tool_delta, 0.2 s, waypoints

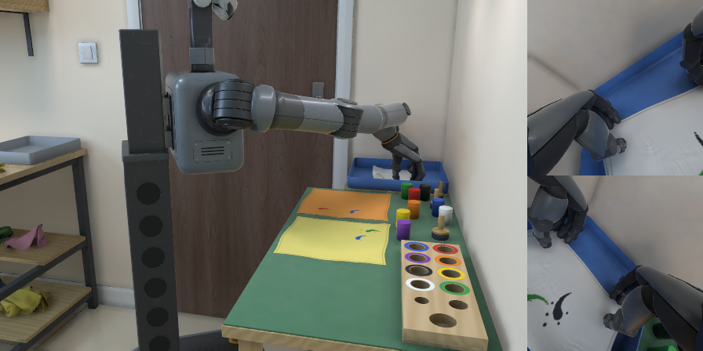R 462 438 1536, -3 100 0, 100 3 -1, 27, tips 17 25 123, 26 69 125, 6 68 125, -15 69 121. L 510 439 1706, -3 100 0, -100 -3 7, 26, tips 17 -25 123, 25 -69 124, 6 -68 125, -15 -69 121. Base. Camera 1220, 0 26 97, 100 1 0

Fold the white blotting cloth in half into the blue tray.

R499501504500500500499t500500500i500500500m500500500r500500500 L500500504500500500501t500500500i500500500m500500500r500500500 B500500500
